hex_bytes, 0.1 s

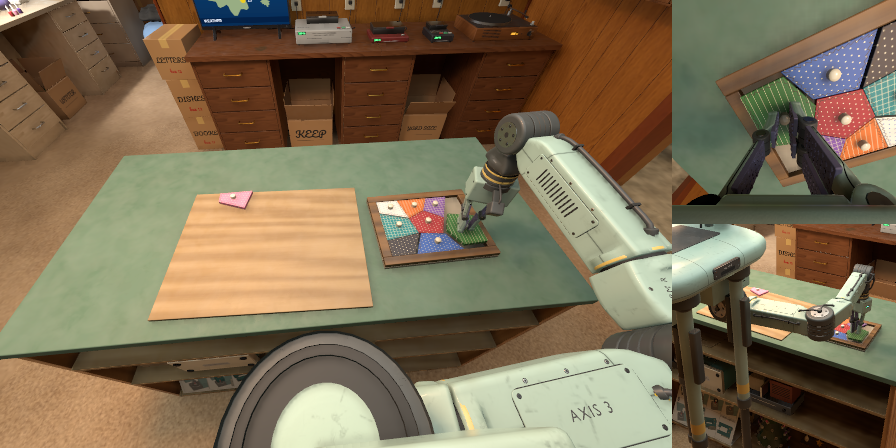R 325 491 403, -1 100 1, -96 -1 28, 12. Base. Head -5 51. Camera 545, 0 78 63, 100 0 0

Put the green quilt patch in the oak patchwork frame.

7FE7FF830800800800E73800800800800800
